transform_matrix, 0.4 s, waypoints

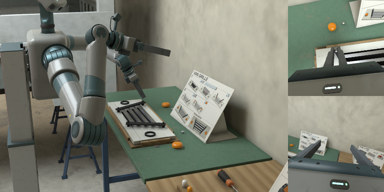R 435 -463 514, 95 15 -29, 17 -98 5, 128. L 600 266 83, 47 0 -88, 0 -100 0, 15. Base. Camera -61 -1851 816, 29 90 -32, 95 -30 -1
right matrix: 0.280 0.168 0.945 0.435 0.098 -0.984 0.147 -0.463 0.955 0.051 -0.292 0.514; gripper: 0.128
left matrix: 0.882 -0.003 0.471 0.600 -0.002 -1.000 -0.003 0.266 0.471 0.002 -0.882 0.083; gripper: 0.015
base: 0.000 0.000 0.000

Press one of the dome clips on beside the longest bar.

right matrix: 0.282 0.168 0.945 0.436 0.098 -0.984 0.146 -0.463 0.954 0.052 -0.294 0.514
left matrix: 0.884 0.000 0.467 0.599 -0.001 -1.000 0.002 0.266 0.467 -0.002 -0.884 0.075; gripper: 0.007
